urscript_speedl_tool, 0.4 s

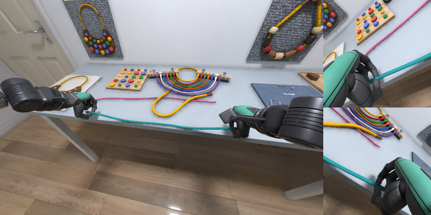R 221 339 229, 1 100 6, 19 -6 98, 0, tips 17 39 105, 19 56 108, 6 45 63, -10 43 56, -22 41 51. L -304 339 328, 0 100 6, -12 6 -99, 0, tips 16 -38 105, 19 -55 108, 6 -45 63, -10 -43 56, -22 -42 51. Base. Head 10 27. Camera 379, -4 69 72, 100 5 0

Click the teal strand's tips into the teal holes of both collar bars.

speedl(in_tool([-0.002, 0.028, -0.208, -0.05, 0.07, -0.14]), a=5) # right
rq_move(254) # right
set_thumb([0.000, 0.000, 0.000]) # right
set_index([0.000, 0.000, 0.000]) # right
set_middle([0.000, 0.000, 0.000]) # right
set_ring([0.000, 0.000, 0.000]) # right
set_little([0.000, 0.000, 0.000]) # right
speedl(in_tool([0.069, -0.021, -0.206, 0.05, 0.07, 0.17]), a=5) # left
rq_move(254) # left
set_thumb([0.000, 0.000, 0.000]) # left
set_index([0.000, 0.000, 0.000]) # left
set_middle([0.000, 0.000, 0.000]) # left
set_ring([0.000, 0.000, 0.000]) # left
set_little([0.000, 0.000, 0.000]) # left
set_base([0.000, 0.000, 0.000])
set_head([0.00, 0.00])
